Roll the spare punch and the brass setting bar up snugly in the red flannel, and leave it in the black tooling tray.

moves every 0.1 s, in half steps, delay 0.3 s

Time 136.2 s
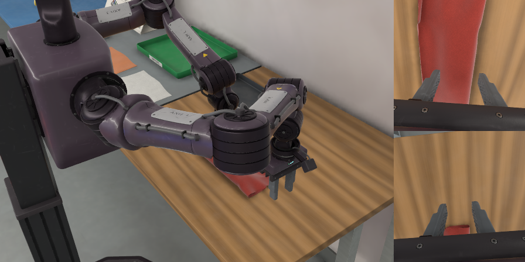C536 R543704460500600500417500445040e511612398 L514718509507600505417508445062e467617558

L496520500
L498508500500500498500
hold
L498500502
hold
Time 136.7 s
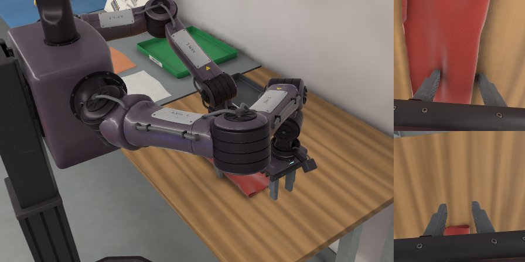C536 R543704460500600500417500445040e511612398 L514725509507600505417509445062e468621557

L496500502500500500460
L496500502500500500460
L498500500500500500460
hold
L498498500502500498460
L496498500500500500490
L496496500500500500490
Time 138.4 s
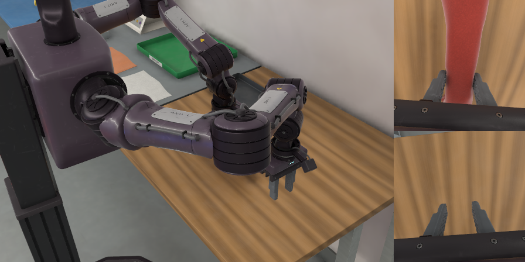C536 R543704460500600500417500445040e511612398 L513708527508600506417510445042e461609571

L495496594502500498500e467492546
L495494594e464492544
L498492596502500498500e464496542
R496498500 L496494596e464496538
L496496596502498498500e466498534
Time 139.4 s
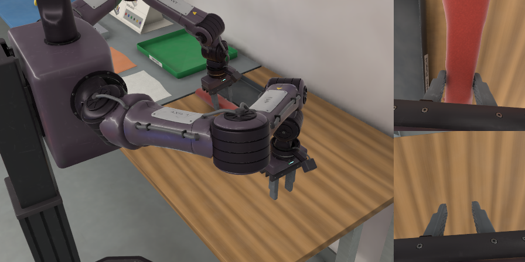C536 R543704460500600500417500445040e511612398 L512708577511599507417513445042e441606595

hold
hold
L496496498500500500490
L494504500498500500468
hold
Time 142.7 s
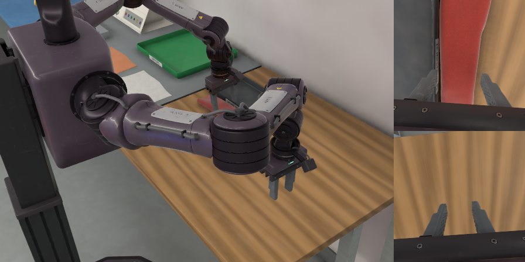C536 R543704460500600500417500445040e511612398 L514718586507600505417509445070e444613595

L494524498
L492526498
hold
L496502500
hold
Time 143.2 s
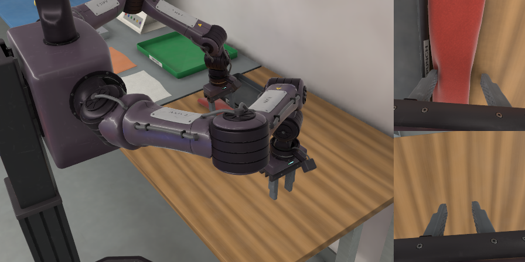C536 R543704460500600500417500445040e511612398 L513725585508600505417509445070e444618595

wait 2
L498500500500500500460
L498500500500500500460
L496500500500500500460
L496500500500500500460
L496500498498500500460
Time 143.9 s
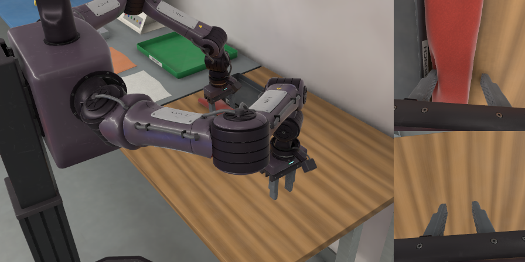C536 R543704460500600500417500445040e511612398 L513725585508600505417509445070e444618595

L498498498500500500490
L498496500500500500490
L496482500500500500490
L498464500
L498446500502502498500
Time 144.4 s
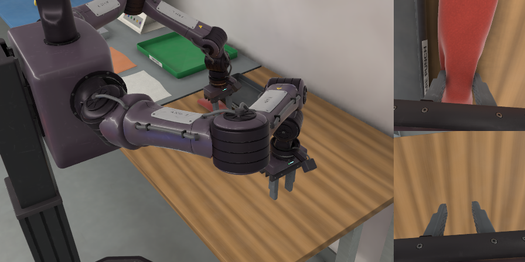C536 R543704460500600500417500445040e511612398 L513725585508600505417509445042e444618595

L498438500504502494500
L496432500504502494500
L496436500504502494500
L496458500
hold
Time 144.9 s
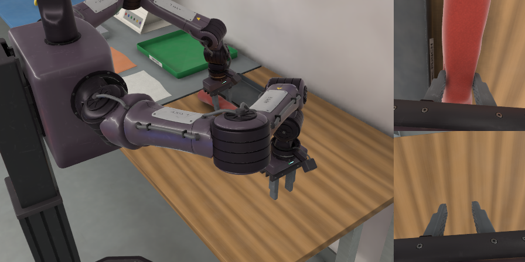C536 R543704460500600500417500445040e511612398 L513715585510599507417512446041e440612598

L498496500
hold
hold
hold
hold
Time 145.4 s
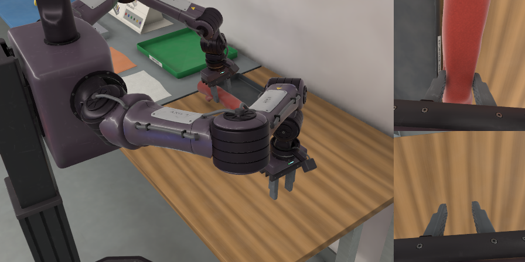C536 R543704461500600500417500445040e511612398 L513709585512599508417514447041e438610598

L529506520e529508480
L560518541500498500500e552522463
L575522550e561532452
L573518548e561536446
L563514542e555544447
L550516535e553554445
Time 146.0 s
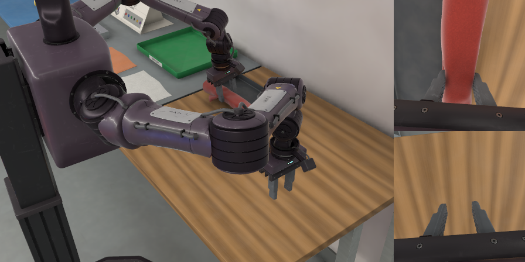C536 R543704460500600500416500445040e511612398 L521712591511599507417513446041e447614592

L536524526e545562441
L525528519e539560440
L515526511e531546448
L506514506
L498502502
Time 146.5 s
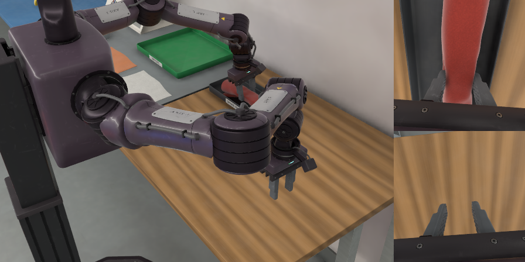C536 R543704460500600500416500445040e511612398 L537720601511599507417513446041e459627578

hold
hold
hold
L492500500500500500514
L492500498500500500511
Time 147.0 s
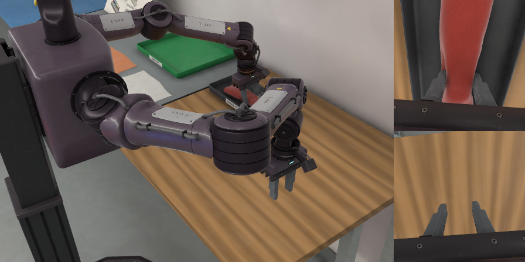C536 R543704460500600500417500445040e511612398 L539723602512599508417514446041e461630574

hold
hold
L494496498
hold
L492496498
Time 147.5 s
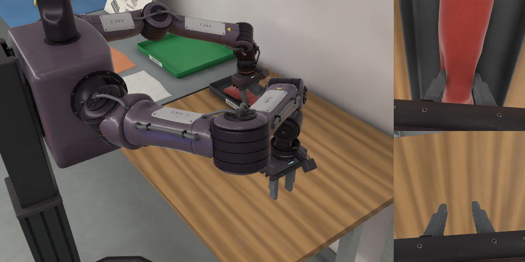C536 R543704460500600500417500445040e511612398 L539724602511599508417514446049e461631574

L490470497
L486442497
L478428495
L470428494
L452436495
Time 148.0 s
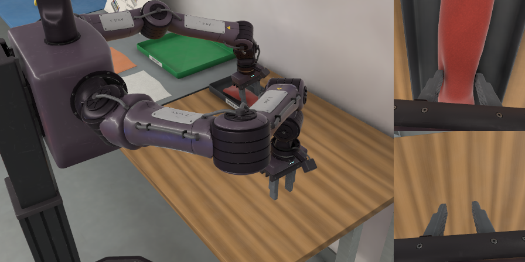C536 R543704460500600500417500445040e511612398 L539719602512599508417514446052e459625578

L432448494
L420458495
L422464497e439466548
L452478497
L482492497
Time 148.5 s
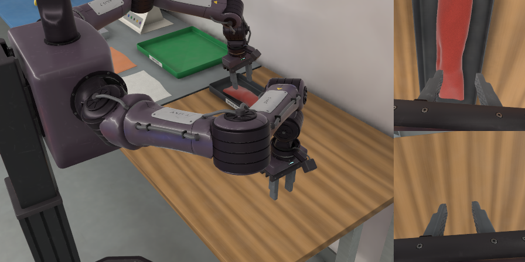C536 R543704460500600500417500445040e511612398 L527702600512599508417514446052e444611594

hold
L500500500
hold
hold
hold
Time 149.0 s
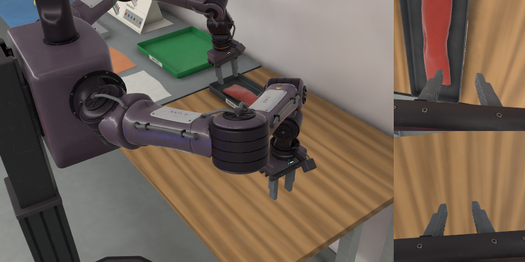C536 R543704460500600500416500445040e511612398 L519698599512599508417514446052e439608597

hold
hold
hold
hold
hold
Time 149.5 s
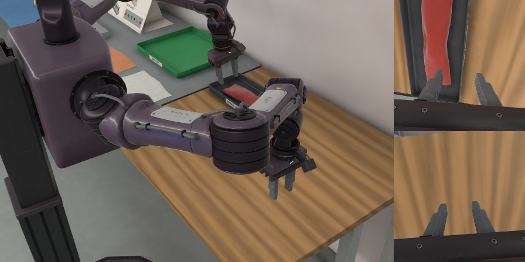C536 R543704460500600500417500445040e511612398 L519698599512599508417514446052e439608597

hold
hold
hold
hold
hold
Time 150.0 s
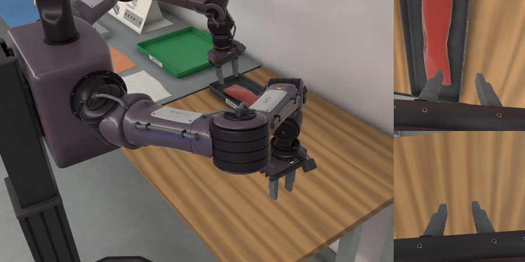C536 R543704460500600500417500445040e511612398 L519698599511599508417514446052e439608597

done
